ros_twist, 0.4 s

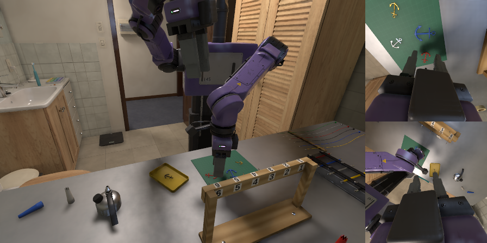R 610 -181 343, -4 20 -98, 82 -56 -15, 34. L 558 -98 38, 0 1 -100, 98 -20 0, 44. Camera 997 -242 406, -90 7 -43, 7 100 1

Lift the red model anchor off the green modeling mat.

right_twist: {linear: {x: 0.000, y: 0.000, z: 0.000}, angular: {x: 0.00, y: 0.00, z: 0.00}}
right_gripper: {position: 0.034}
left_twist: {linear: {x: 0.003, y: -0.001, z: -0.040}, angular: {x: 0.00, y: 0.00, z: 0.00}}
left_gripper: {position: 0.044}
